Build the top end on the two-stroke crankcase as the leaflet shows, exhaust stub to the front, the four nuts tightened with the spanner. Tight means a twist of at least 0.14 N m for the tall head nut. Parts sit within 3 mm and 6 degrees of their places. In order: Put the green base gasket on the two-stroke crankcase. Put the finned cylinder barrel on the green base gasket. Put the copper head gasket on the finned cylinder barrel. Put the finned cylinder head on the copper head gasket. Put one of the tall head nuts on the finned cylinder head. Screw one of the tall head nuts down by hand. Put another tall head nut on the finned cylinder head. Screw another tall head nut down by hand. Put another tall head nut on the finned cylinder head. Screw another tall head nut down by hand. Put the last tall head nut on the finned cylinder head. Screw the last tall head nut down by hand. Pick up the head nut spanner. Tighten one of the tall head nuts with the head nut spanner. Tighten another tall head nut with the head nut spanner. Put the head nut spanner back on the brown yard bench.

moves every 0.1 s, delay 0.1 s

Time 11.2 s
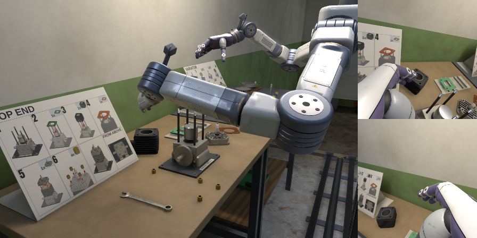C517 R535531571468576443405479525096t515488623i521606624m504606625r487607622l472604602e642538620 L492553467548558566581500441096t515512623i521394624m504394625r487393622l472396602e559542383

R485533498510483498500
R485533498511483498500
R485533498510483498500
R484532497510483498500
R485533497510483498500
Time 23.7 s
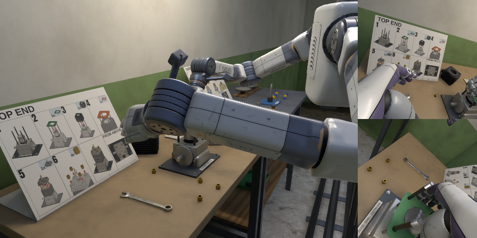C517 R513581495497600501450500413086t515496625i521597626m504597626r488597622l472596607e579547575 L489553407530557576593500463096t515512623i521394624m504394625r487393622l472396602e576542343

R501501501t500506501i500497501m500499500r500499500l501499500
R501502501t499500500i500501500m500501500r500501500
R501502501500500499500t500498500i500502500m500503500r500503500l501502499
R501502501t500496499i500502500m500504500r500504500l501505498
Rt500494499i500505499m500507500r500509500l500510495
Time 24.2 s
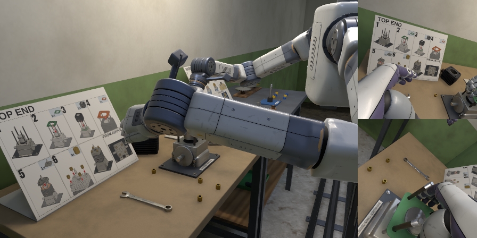C517 R513581495498600502450500413090t515494625i521599626m504599626r488599621l471596606e579547575 L489553407530557576593500463096t515512623i521394624m504394625r487393622l472396602e576542343

Rt500494499i500506499r500509500l501512493
Rr499507500l502507495
Rm500502499r499503500l502506496
Ri500501500l502502498
Ri500502499l501502499
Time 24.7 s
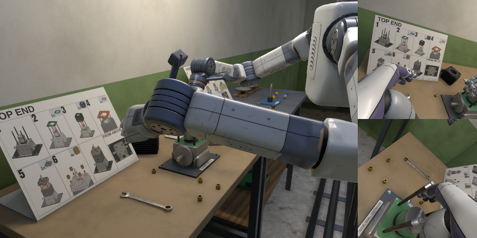C517 R513581495498600502450500413096t515488623i521603625m504606625r488610621l471608600e579547575 L489553407530557576593500463096t515512623i521394624m504394625r487393622l472396602e576542343

Rr499498500
Rl501500500
Ri500501500r499497501
hold
Rr499498501l502499501
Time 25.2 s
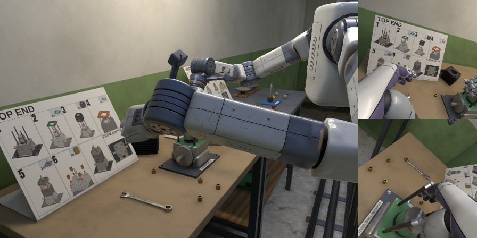C517 R513581495498600502450500413096t515488623i521606624m504606625r487608621l471608600e579547575 L489553407530557576593500463096t515512623i521394624m504394625r487393622l472396602e576542343

Rl502498501
Rr499498500
Rl502496502
hold
hold
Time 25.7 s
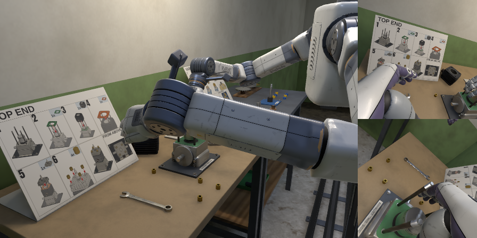C517 R513581495498600502450500413096t515488623i521606624m504606625r487606622l473601604e579547575 L489553407530557576593500463096t515512623i521394624m504394625r487393622l472396602e576542343

Rl501501499
Rr500500501
hold
Rr501500500l501504498
Rl501505497
Rl501504498
Rl500504498
hold
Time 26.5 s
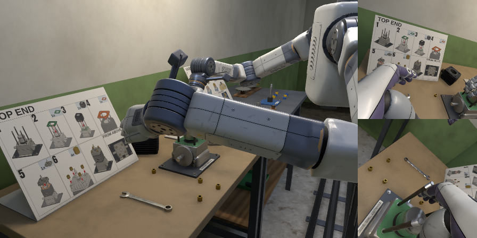C517 R513581495498600502450501413096t515488623i521606624m504606625r488607621l471605602e579547575 L489553407530557576593500463096t515512623i521394624m504394625r487393622l472396602e576542343

hold
Rr499500500
hold
Rl502501499
hold
hold
Rr499499501
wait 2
Rl501503498
hold
Rl501504498
hold
Rr500499500
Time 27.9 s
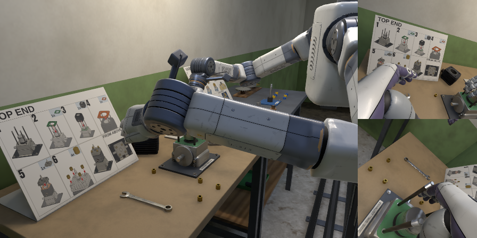C517 R513581495498600502450501413096t515488623i521606624m504606625r487607622l472606601e579547575 L489553407530557576593500463096t515512623i521394624m504394625r487393622l472396602e576542343

Rl501501500
hold
Rr499499500
Rl502500500
Rl502500500
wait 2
Rl503499501
Rl503499501
hold
R501495501
R501485501l502500500
R500472501r500501500
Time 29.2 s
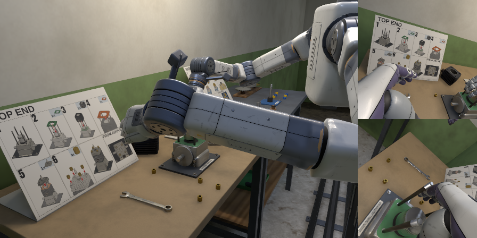C517 R513579495499600502450501413096t515488623i521606624m504606625r487606622l473603603e578546575 L489553407530557576593500463096t515512623i521394624m504394625r487393622l472396602e576542343

R501463500l501502499
R501461499
R500465499l499501500
R499472500l498500500
R499478500
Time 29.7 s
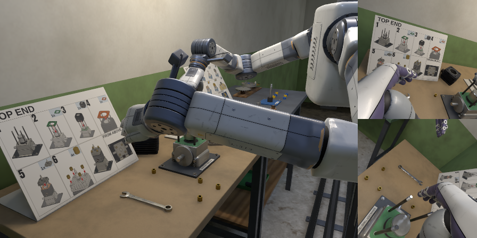C517 R513562495498600501450500413096t515488623i521606624m504606625r487607622l473603603e574539576 L489553407530557576593500463096t515512623i521394624m504394625r487393622l472396602e576542343

R500486500
R501493500
hold
hold
R499499500500501500500t500502500i500499500m500498500r500498500l499500500
R498489501499502500500t500517501i500488501m500487500r500488500l500489505
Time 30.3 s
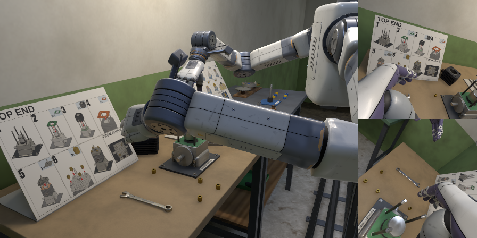C517 R514558495498600501450500413096t515488623i521606624m504606625r487607622l472602604e573537576 L489553407530557576593500463096t515512623i521394624m504394625r487393622l472396602e576542343

R497479502499505499500i500487501r500488500
R495479504498510497500t500515500i500487500m500487500r500488500l500488504
R493487506497515495500t500513500i500488500m500488500r500488500l500488501
R491495508496518494500t500515500i500488500m500488500r500488500l500490500
R490498509496520494500t500508500i500487500m500488500r500488500
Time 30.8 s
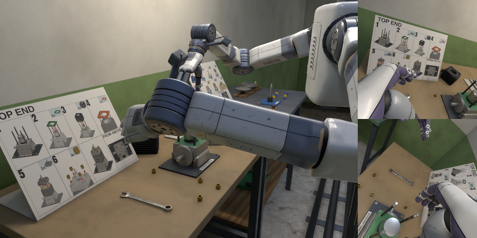C517 R511551497503600498437500423062t515510624i521586625m504587625r487589622l473582611e572534576 L489553407530557576593500463096t515512623i521394624m504394625r487393622l472396602e576542343

R491500508496520495500t500505500i500494500m500489500r500488500
R491501508496519495500t500502500i500495500m500495500r500495500l500498500
R491501507496519495500t500502500i500497500m500496500r500495500
R491500508496519494500t500501500i500498500m501500500r500498500
R491500508496519494500t500506500i500496500m500498500
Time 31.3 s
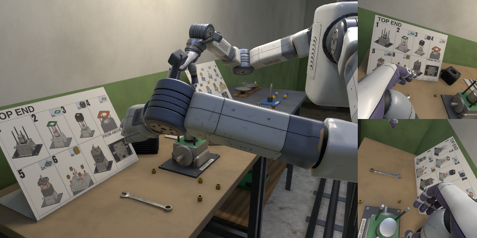C517 R507551500510599488414502448042t515518624i521576625m504576625r487576622l473577609e573535577 L489553407530557576593500463096t515512623i521394624m504394625r487393622l472396602e576542343

R491500508496519495500t500501500i500499500m500499500
R492501508496519495500t500507499i500496500m500498500
R492500508496519496500t500498500i500501500m500500501e501498502
R492500508495519497500
R491500508495519498500
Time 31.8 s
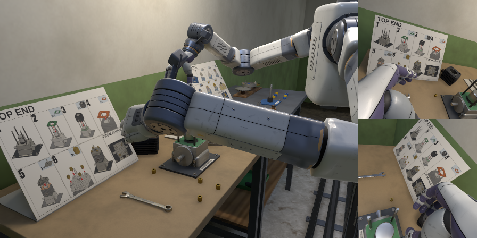C517 R503551504513596477403508479037t515522624i521573625m504574626r487575622l473577609e573535577 L489553407530557576593500463096t515512623i521394624m504394625r487393622l472396602e576542343

R492501508494519498500m500500499
R493500508493518499500
R493500508493518499500
R493501508494519499500
R492500508494519499500
